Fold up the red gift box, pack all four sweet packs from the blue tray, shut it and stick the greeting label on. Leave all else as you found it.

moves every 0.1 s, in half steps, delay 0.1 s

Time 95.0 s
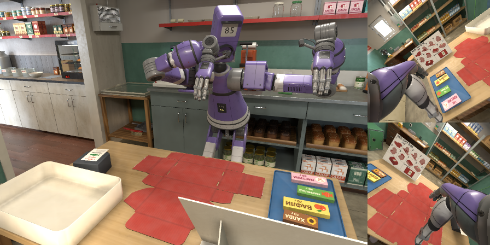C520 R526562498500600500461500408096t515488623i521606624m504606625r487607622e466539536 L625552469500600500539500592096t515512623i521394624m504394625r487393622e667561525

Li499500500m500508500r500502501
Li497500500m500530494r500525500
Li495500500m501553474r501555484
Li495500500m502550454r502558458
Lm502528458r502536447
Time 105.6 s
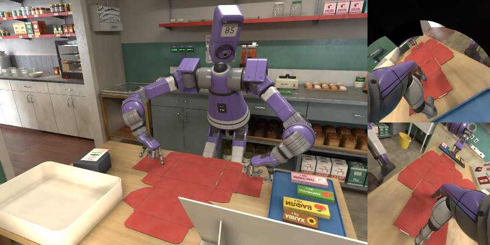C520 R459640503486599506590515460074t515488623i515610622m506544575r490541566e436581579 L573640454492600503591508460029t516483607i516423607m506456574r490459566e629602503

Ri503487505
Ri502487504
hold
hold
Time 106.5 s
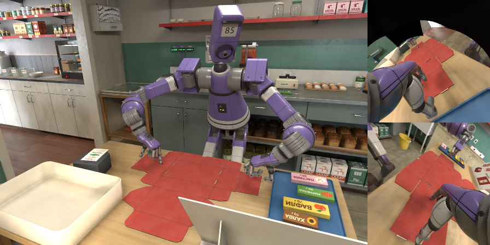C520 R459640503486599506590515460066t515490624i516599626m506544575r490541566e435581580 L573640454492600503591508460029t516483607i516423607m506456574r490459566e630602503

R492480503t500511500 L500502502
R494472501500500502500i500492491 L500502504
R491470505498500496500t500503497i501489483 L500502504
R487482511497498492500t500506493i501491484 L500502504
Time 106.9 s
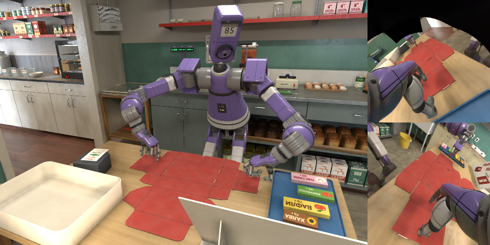C520 R457636504485599506590516460046t515503624i515584621m506544575r490541566e435579581 L573640454492600503591508460029t516483607i516423607m506456574r490459566e630602504

R479496514495498488500t500511485i500498493 L500502504
R476506516493500483500t501510487i500501500 L499502506
R474508518493500483500t500507500i501493497m500500498r500500499 L497504506500498500500
R476510518493498485500t499496503i500498498m500500499r500499500 L498504504
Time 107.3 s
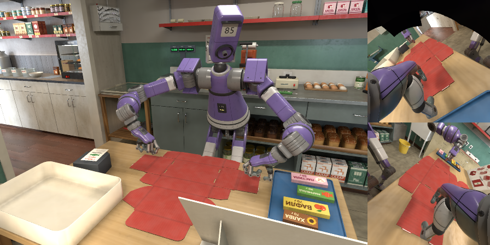C520 R453635507496600502592505460031t516515611i516579610m506544575r490541566e434579586 L573641455492600503591508460029t516483607i516423607m506456574r490459566e631603504

R476510516493498485500t500500496i500501500 L500502504
R479512512495500488500t500507493i500497499m500500499r500500499 L499502506
R485514509497500490500t499499497i500501500m500500501r500501500 L499504506
R491514505497500494500t499500499i500500499 L500504504
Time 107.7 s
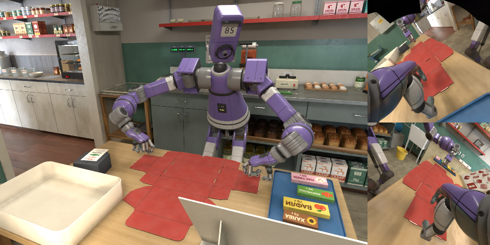C520 R449637510506600498592494461026t516518609i516575607m506544573r490540565e434581589 L572641456492600503591508460029t516483607i516423607m506456574r490459566e631603505

R496514504t500498498i499503500r500500501e500498504 L500502504
R498512502
R500510500i500501500 L500502504
R500512500
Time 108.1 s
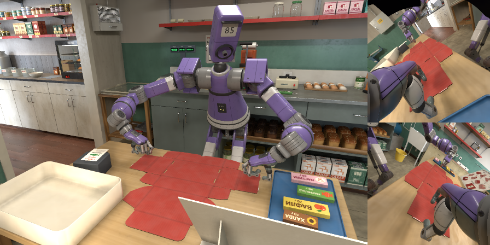C520 R448640511508600496592492461029t515516607i516577607m506544574r490540566e434581589 L572641457492600503591508460029t516483607i516423607m506456574r490459566e632603506

R500512500 L498502504
R500508500
hold
hold
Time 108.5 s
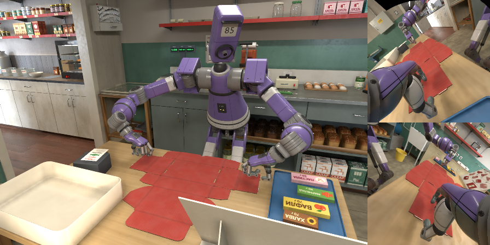C520 R448642511508600497592492461029t515516607i516578607m506544574r490540566e434582589 L572642458492600503591508460029t516483607i516423607m506456574r490459566e632604506

R500502500
R500506500 L502506502500498500500
R500508500 L502510502
R498510500 L502510504
R498512500500498500500 L502510504
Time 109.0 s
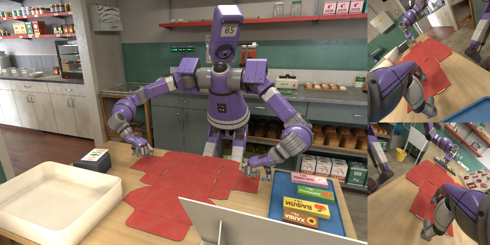C520 R448643511508600496592492461029t515516607i516578607m506544574r490540566e434583588 L572643458492600503592508461029t516483607i516423607m506456574r490459566e632604507

R498512500 L502512502
R498510498 L502512502500498500500
R500510498 L502510504
R500512500500498500500 L504510504
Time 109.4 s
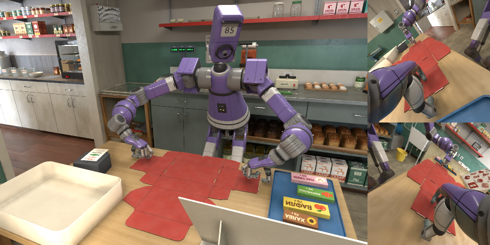C520 R447645511508600497592492462029t515516607i516578607m506544574r490540566e435584587 L573646459492600503592508462029t516483607i516423607m506456574r490459566e633605508

R498512500 L504510502
R500500500500500500500 L500500500t500501500
Rt500499500
L498500498t501502500
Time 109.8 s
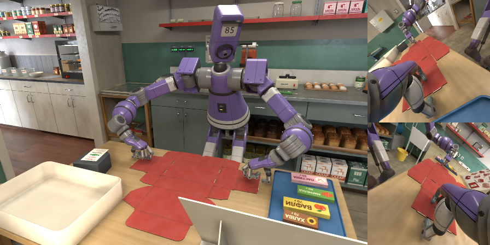C520 R447646511507600497592492462029t516516607i516578607m506544574r490540566e435584587 L573646459493600503592508462029t515483607i516423607m506456574r490459566e633605508

Lt501501500
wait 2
R504502498500500498500 L495502506502498502500
R509502495502498498500 L491502511
R517504491 L485504513
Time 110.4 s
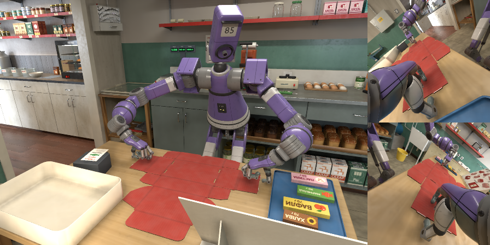C520 R448646510508600497592491462029t516516607i516578607m506544574r490540566e435584587 L572646460492600503592509463030t516484607i516423607m506456574r490459566e633605509

R523500490 L479502512
R519488494 L481490508
R517474493 L483476509
R523458492498500498500t500505498 L477458508t500495498
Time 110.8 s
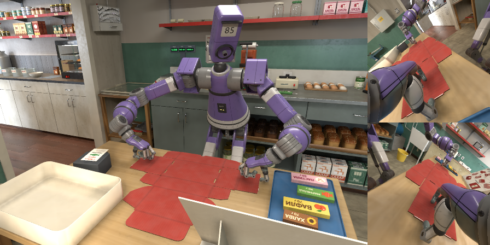C520 R450644509508600498592492463034t516511609i516578607m506544574r490540566e435584586 L570644461492600503592508463034t517489609i516423607m506456574r490459566e633605508

R531448489 L469448513t499493497
R542450484t500508496 L458448516t499491496
R552456479t499510495 L450456522t498489495
R562468476t499511494 L439470527t498488494
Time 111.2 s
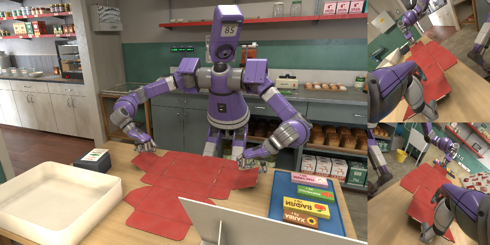C520 R454633507507600497592493462036t517510609i516578607m506544574r490540566e434580586 L566633463493600502593508463036t518490609i516423607m506456574r490459566e632603505

R569486474t498511495e504500480 L433488528t498489495
R569514474t498507496e506508478 L433516526t498493496
R562532476t499501499 L436532524t499499499
R554540477t499497501 L442540521
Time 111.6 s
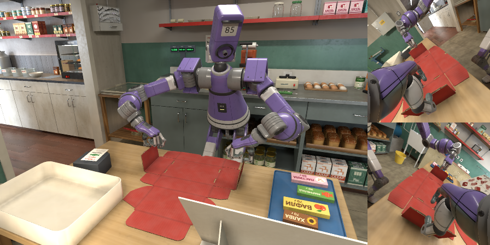C520 R468627503508600497592492463019t516526602i516578607m506544574r490540566e435580581 L553627468492600503592508463018t516473602i516423607m506456574r490459566e625605503

R544538482t500492503 L452536516t500507502
R512506495t500494502 L490506503t500506502
R473490514t500494501 L529490491t500507502
R450488522t500495501 L550488480t500506501
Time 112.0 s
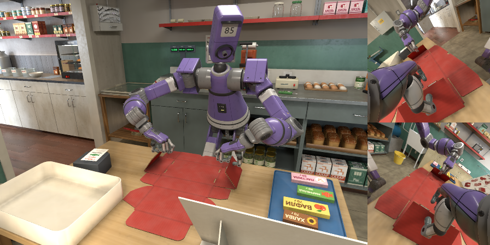C520 R473632500508600497592491463026t515519606i516578607m506544574r490540566e436582580 L548632470492600504592509463025t515480605i516423607m506456574r490459566e624607504

R444490523t500496500 L556490477t501505501
R446480521t500497500 L554478479
R451468512 L544466476500498500500
R458472472500506500500t501500500e500484476 L510472453500494500500t500499499
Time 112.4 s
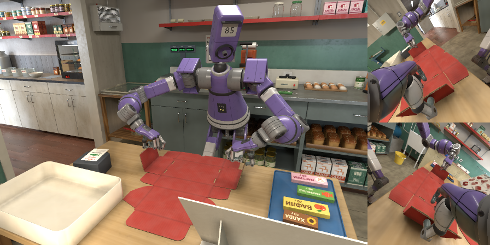C520 R461628505509600497592491463030t515515607i516578607m506544574r490540566e434580585 L559628466491600503592510463031t516485607i516423607m506456574r490459566e630603504

R466486431500510500500 L477486426500490500500
R470496405502512500500 L456498410500488498500
R473502399502514502500 L450502409500486498500
R475504397500514502500 L446504411498486500500
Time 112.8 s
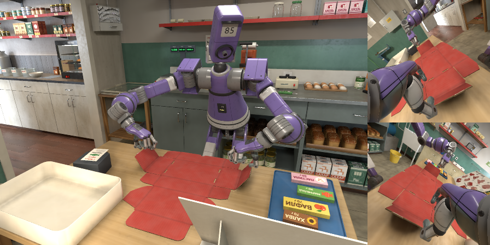C520 R454625490509600497589490456030t516516607i516578607m506544574r490540566e439579568 L554625450491600504595510470029t516484607i516423607m506456574r490459566e616598495

R479508400498516502500 L446508415496486500500
R496532413491518507500 L444532433490482501500
R512556431485520511500 L444556457482478502500
R522568458483520512500e503532506 L453568484480480502500
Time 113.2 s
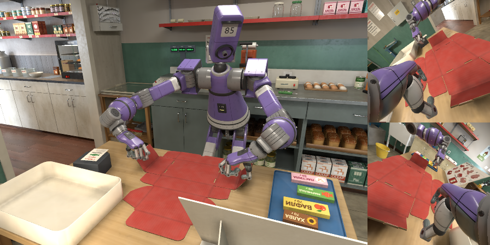C520 R451630470506600493584491446030t516516607i516578607m506544574r490540566e448581553 L542630434490600499598510481029t516484607i516423607m506456574r490459566e602595491

R524560476485516511500 L466560501482484502500
R517540491489510507500 L481540506488490503500
L494514503494496501500
hold
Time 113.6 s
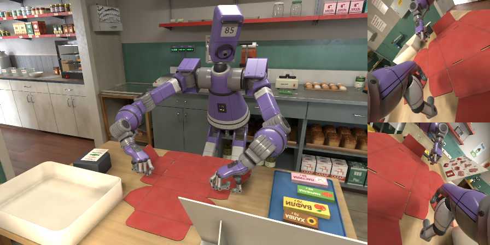C520 R455640465499599484579491439030t516516607i516578607m506544574r490540566e447585556 L536640433489599488599510490029t516484607i516423607m506456574r490459566e603601495

hold
L500502500
hold
R502508500 L500508500
R502518500 L498518502
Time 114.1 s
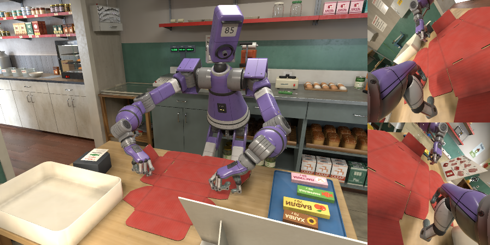C520 R455640465499599484579491439030t516516607i516578607m506544574r490540566e448585557 L536640433489599487599509490029t516484607i516423607m506456574r490459566e603601495

R504526500 L498526504
R504528498 L498528504
R504522498 L496522504
R506512499 L494510503
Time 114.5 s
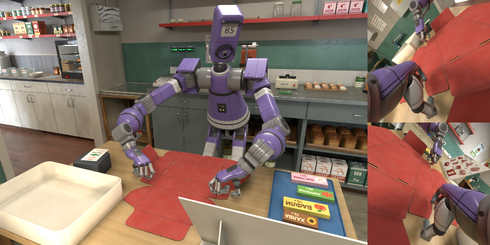C520 R456646465499599484579491439030t516516607i516578607m506544574r490540566e449588556 L536645433489599487599509490029t516484607i516423607m506456574r490459566e602603496

R512504497 L489502505
R521502492t500501500 L481502506
R521496492 L479496506
R517482493 L483482507t501500500
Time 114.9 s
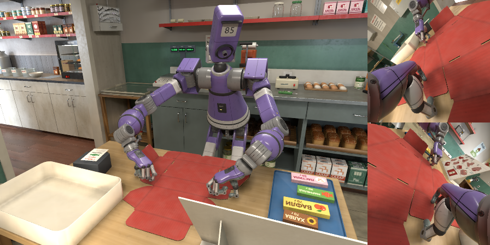C520 R458646465498599484579491439031t515515607i516578607m506544574r490540566e449588556 L534646434490599487599509490031t515485607i516423607m506456574r490459566e601603496

R519466492 L481466508
R527452488 L475452510t502496498
R537450487t502505497 L467450513
R546454482t502507496e497476490 L456454518t502493497
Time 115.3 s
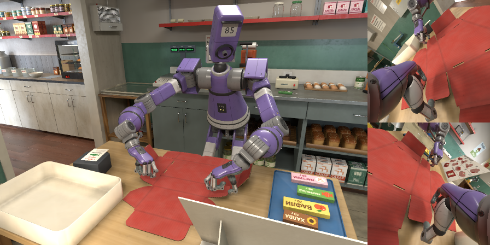C520 R460638464498599484579492439034t514511609i516578607m506544574r490540566e448585556 L531638435490599487599509490034t515489609i516423607m506456574r490459566e601601495

R554468479500502496500t503508495 L448466521502498504500t503492496
R561480473499504492500t504508496 L440478521503494506500t503492497e480500498
R559502473495512484500 L440502519507488515500e485514509
R551520472490522475500t503500499 L442520515510478525500t503499499
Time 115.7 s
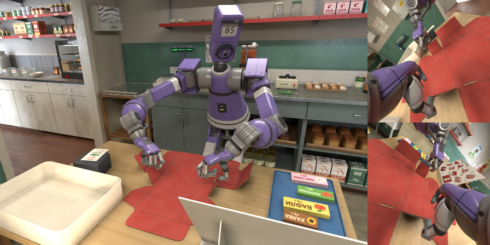C520 R470628460501598483577488437024t516522604i516578607m506544574r490540566e448582553 L522628439488598487599511493025t516480605i516423607m506456574r490459566e598600494

R545530474483530468500t502496501 L447532511511470535500
R541534474477534464500t501494502 L451538510510466541500t500506502
R538522477475534466500t500495501 L457522510506466543500t500504501
R531526487476530472500t499496501 L469526511503470538500t499504501
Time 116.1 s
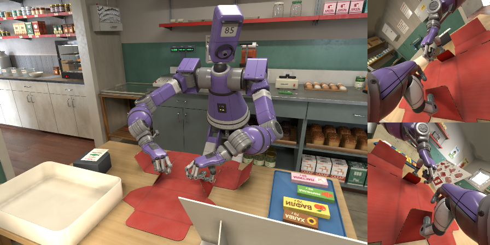C520 R480633453518593469556464425026t518519606i516578607m506544574r490540566e449592559 L510633441466593489592536516026t518481606i516423607m506456574r490459566e597612503

R523532490480520478500t499496500 L477532508499478528500t499503501
R517532493489510489500t499497500 L484532505499490514500
R508512497500500500500 L492512501500500502500t499502500
R496478502507492509500t499498500 L506478499501508490500
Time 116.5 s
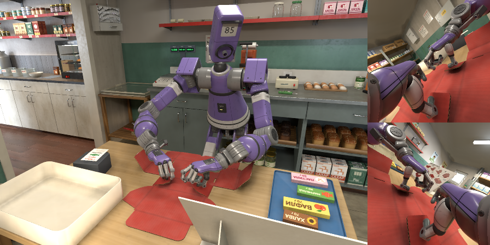C520 R485639451524587457541450424030t516516607i516578607m506544574r490540566e452599561 L505639443453587485582550527030t516484607i516423607m506456574r490459566e596618509

R485452507513484515500 L516452495498516480500
R479442512518476524500 L525442494497524470500
R474440522520472526500t500500499e480432478 L532440499497528468500
R475444536518474524500t500501499 L543444508497528472500t500499500
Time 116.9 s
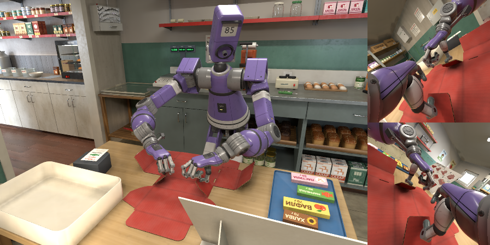C520 R481629453517593469558465426031t516515607i516578607m506544574r490540566e448587557 L509629442466593489592535514030t516485607i516423607m506456574r490459566e598608499

R483456557514476517500 L551458531498526478500
R495480582511476509500t500501500 L559478556501522484500
R501496599510476505500 L566496570505522488500
R505502603510478503500 L567502576505522492500
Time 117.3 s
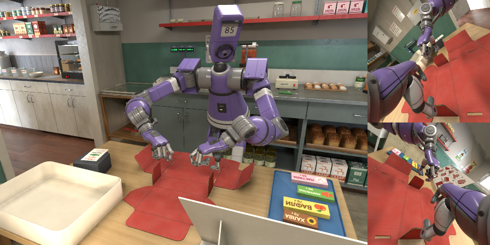C520 R478622468511597480573479435029t516516607i516578607m506544574r490540566e441582566 L521622451479597492598521496029t516484607i516423607m506456574r490459566e607605498

R505502601510478503500e470488564 L567502576505522492500
R505504601510478503500e472484564 L567502576505522490500
R505502603510478503500 L569502577505524490500
R505502601510478503500 L567502576505522492500
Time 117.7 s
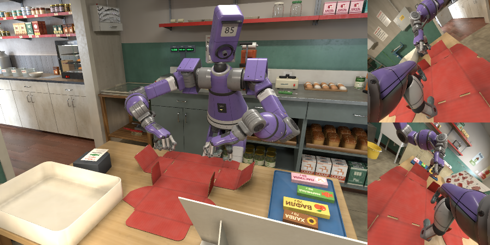C520 R479622491510599488583485447029t516516607i516578607m506544574r490540566e435579580 L536622468484599497597515481029t516484607i516423607m506456574r490459566e622607503

R503506599508478503500 L566506574507522493500
R503514599508478501500 L566514574505520492500
R502534593508482501500 L562534568505516492500
R501560576506490501500 L553560555505510494500
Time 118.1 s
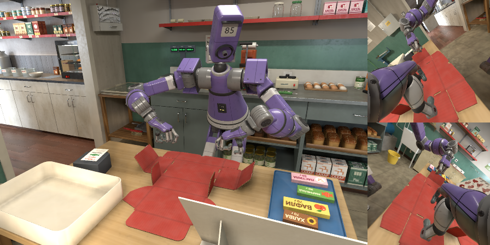C520 R479624512509599494591490460029t516516607i516578607m506544574r490540566e432577594 L551624484490599501594510467029t516484607i516423607m506456574r490459566e635606511

R499574558504496500500 L541574540502506498500
R498570542502498500500e501504528 L530570527
R498548524 L519548516
R499524512 L509524507
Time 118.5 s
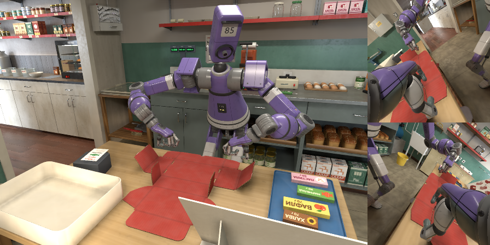C520 R479639524508600497592491463029t516516607i516578607m506544574r490540566e432578600 L559639492491600503593509463029t516484607i516423607m506456574r490459566e643608520

L502506502
hold
hold
R500512498 L498512500
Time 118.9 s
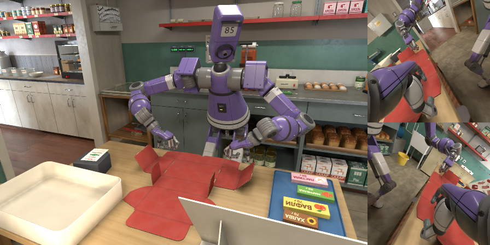C520 R479640524508600497592491463029t516516607i516578607m506544574r490540566e432578601 L560640492491600503593509463029t516484607i516423607m506456574r490459566e643608520

R500524496 L496524500
R500528496 L494528501
R500526498 L494526501
R502516498 L494516501
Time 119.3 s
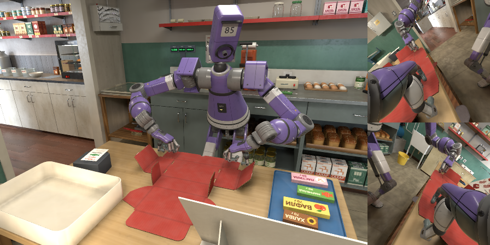C520 R479646524509600497592491463029t516516607i516578607m506544574r490540566e433581599 L558646492491600503593509463029t516484607i516423607m506456574r490459566e642610521

R506506497 L492506503
R517504493 L485504507
R523500492t500499500 L479500508
R519488494 L481488508502500500500
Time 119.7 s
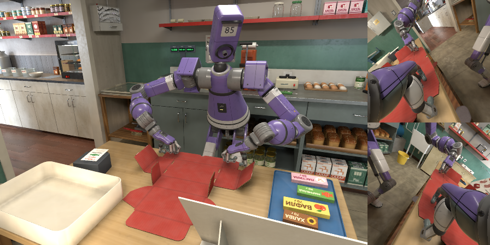C520 R481646523508600497592492463031t516515607i516578607m506544574r490540566e433581598 L556646493492600503593508464031t516485607i516423607m506456574r490459566e640611521

R517472493 L483472509
R523454492t500504498 L477456510
R533446489t499506497 L469446513t498495497
R546450484500498498500t499508496 L456450520t498492496
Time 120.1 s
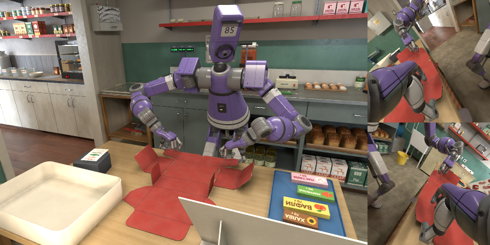C520 R484637521507600497592492462036t517510609i516578607m506544574r490540566e433579597 L553637494493600503593508464036t518491610i516423607m506456574r490459566e638610517

R558460479500500496500t498510496e501500466 L446458523502498504500t497490495
R565476474497510488500t498511495e502506474 L438476522505488511500t497489495
R549484472491526483500t500500499e500502498 L445486513507474517500t499498498
R545498474486540479500t501497501e500508518 L449498513506462525500t501503501
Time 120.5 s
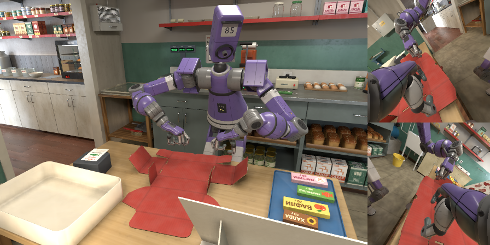C520 R495631516513599494588485455025t515520605i516578607m506544574r490540566e433580593 L541631498486599504595515473025t515479605i516423607m506456574r490459566e632614516

R538508475482548476500 L455506508503454530500
R532512477480548476500 L461512505501452532500
R524512482480544478500e509528533 L470512503499456530500
R521516486480542480500t500499500e518552540 L474516504497458528500t500501500
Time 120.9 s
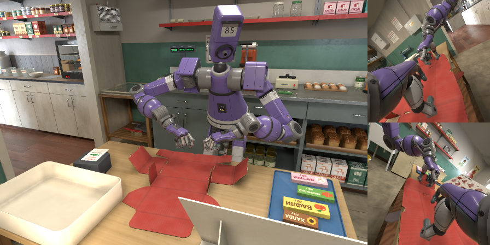C520 R503633510524594475564465432029t516517607i516578607m506544574r490540566e434584598 L532633499464593498593536506028t516483607i516423607m506456574r490459566e633622530

R519518490479538484500e534576545 L480520502496462524500
R517522489481534486500e547592553 L484524503496464522500
R511526491487526491500e547578540 L486526505497474516500
R507528495492512497500 L488526505
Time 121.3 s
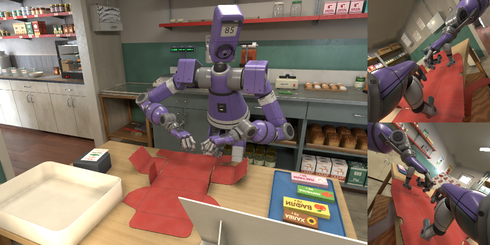C520 R507637508525587458542451424029t516516607i516578607m506544574r490540566e442600607 L527637499452587486582550527029t516483607i516423607m506456574r490459566e631629548

R502510498500500502500 L498506500498506496500
R496486502506490505500 L510476497501520488500
R492470503509482507500 L522464496504532480500
R489464505511478509500 L528470497504540474500e515454397
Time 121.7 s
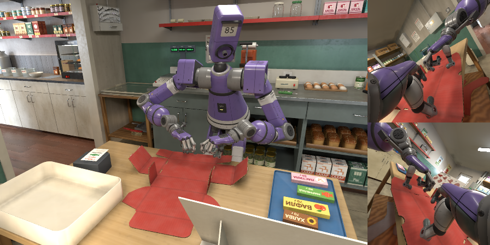C520 R506636508525589461548454425029t516516607i516578607m506544574r490540566e439596604 L529635499458590492589543516029t516483607i516423607m506456574r490459566e633625538

R489466509513474509500 L535482495503544468500e509452404
R487468511515470511500 L540490498499546466500
R487466511515470513500 L546498498497544468500
R487460511515470513500 L550504499495542465500
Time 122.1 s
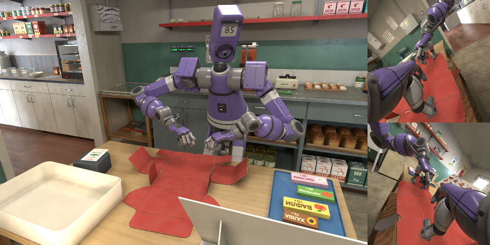C520 R503629510523594476566466433029t516516607i516578607m506544574r490540566e434583598 L538633499479598501597521486029t516483607i516423607m506456574r490459566e635615520

R487462511513474511500 L546506500495536467500
R489466509509478509500 L540506500497532472500
R493478505506486505500 L526504498498520482500
L510500499
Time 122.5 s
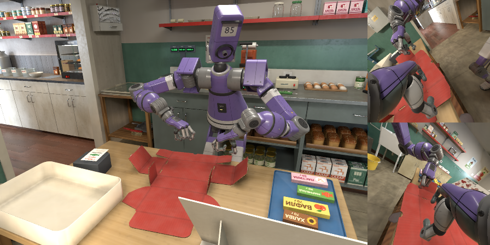C520 R501622513520597486578475443029t516516607i516578607m506544574r490540566e433579594 L547634499499600500593501464029t516483607i516423607m506456574r490459566e634610513

L502500500500502498500
hold
R498500500t499498501i499502501 Lt500499500i500501500
R499500490502498502500t499493509i499507510 L498500502t501495500i501505501
